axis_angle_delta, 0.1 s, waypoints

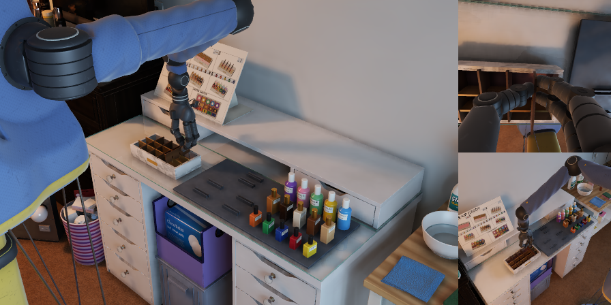R 770 12 92, -3 -6 -100, -18 -98 6, 0, tips 0 -10 176, 15 10 178, -15 10 178. Base. Camera -639 -1132 1136, 71 48 -51, 55 -83 -1

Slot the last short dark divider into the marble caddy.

position: 0.0 0.0 -0.2; thumb: 0.0 2.3 -1.3; index: 0.0 -1.8 -0.9; middle: 0.0 -1.8 -0.9
base: 0.0 0.0 0.0
